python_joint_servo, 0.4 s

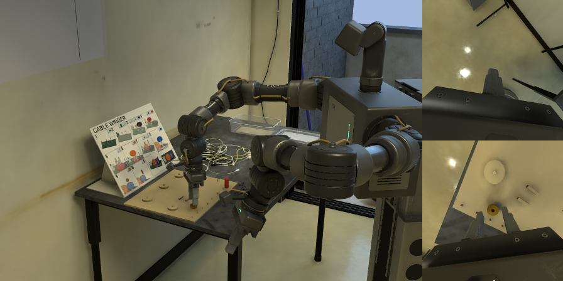R joints 86 37 -107 86 -70 -2 -52, 551 -315 46, 0 1 -100, 19 -98 -1, 40. L joints 104 47 -105 129 -77 -20 -9, 507 291 202, 42 0 -91, 0 -100 0, 0. Torso joints 709. Base. Camera 699 1454 925, -11 -93 -34, -99 12 0
right.servo_j([1.493, 0.649, -1.861, 1.502, -1.222, -0.039, -0.903])
right.gripper.move(0.040)
left.servo_j([1.816, 0.814, -1.835, 2.249, -1.337, -0.350, -0.159])
left.gripper.move(0.000)
torso.move(0.709)
base.move(0.000, 0.000, 0.000)

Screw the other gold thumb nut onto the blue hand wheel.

right.servo_j([1.470, 0.646, -1.866, 1.484, -1.202, -0.048, -0.918])
left.servo_j([1.816, 0.813, -1.835, 2.249, -1.337, -0.350, -0.159])
